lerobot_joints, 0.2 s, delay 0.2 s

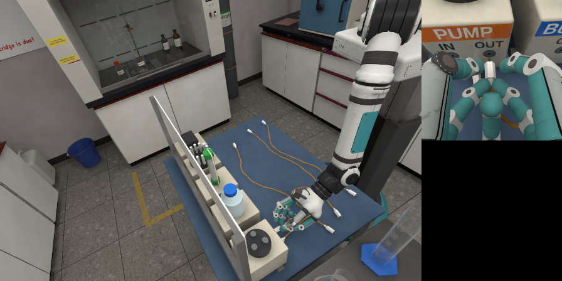R joints -46 78 86 44 -43 131, 611 403 58, 81 15 -57, -34 -66 -67, 22, tips 0 -28 146, 27 -9 147, 4 7 148, 12 -17 93, -9 -3 147. Torso joints 928. Base. Camera 799 718 775, -4 -75 -66, -96 20 -18
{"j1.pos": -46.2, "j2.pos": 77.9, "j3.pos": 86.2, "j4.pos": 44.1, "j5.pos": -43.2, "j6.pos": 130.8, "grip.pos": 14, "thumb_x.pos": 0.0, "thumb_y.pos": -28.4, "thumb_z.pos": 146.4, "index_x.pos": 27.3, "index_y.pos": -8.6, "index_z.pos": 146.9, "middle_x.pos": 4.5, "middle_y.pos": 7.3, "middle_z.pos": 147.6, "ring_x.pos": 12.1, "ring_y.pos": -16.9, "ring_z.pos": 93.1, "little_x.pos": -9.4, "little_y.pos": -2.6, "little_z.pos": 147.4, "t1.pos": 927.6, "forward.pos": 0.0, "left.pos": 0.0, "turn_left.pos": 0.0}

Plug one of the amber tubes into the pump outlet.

{"j1.pos": -45.8, "j2.pos": 78.3, "j3.pos": 84.4, "j4.pos": 45.3, "j5.pos": -42.2, "j6.pos": 129.3, "grip.pos": 5, "thumb_x.pos": 0.0, "thumb_y.pos": -28.0, "thumb_z.pos": 146.3, "index_x.pos": 27.2, "index_y.pos": -8.5, "index_z.pos": 146.9, "middle_x.pos": -2.0, "middle_y.pos": 0.6, "middle_z.pos": 142.7, "ring_x.pos": 11.7, "ring_y.pos": -16.7, "ring_z.pos": 93.4, "little_x.pos": -1.8, "little_y.pos": 2.2, "little_z.pos": 143.3, "t1.pos": 927.6, "forward.pos": 0.0, "left.pos": 0.1, "turn_left.pos": 0.0}
